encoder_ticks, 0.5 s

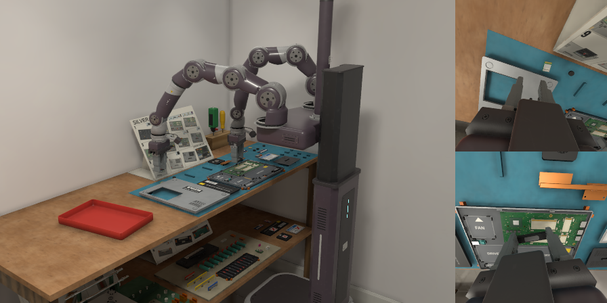R joints -30 37 44 85 -2 14 19, 371 -14 68, 0 -1 -100, 21 -98 1, 59. L joints 20 64 6 76 0 33 -11, 520 353 91, 1 0 -100, 15 -99 0, 34. Torso joints 809. Base. Camera -928 1764 785, 58 -76 -30, -80 -61 0
1710,2471,2549,3017,2025,2205,2269,59,2270,2779,2115,2910,2047,2428,1928,34,809,0,0,2048

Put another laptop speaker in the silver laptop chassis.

1461,2440,2573,3067,2050,2163,2594,53,2270,2779,2115,2910,2047,2428,1928,34,809,0,0,2048
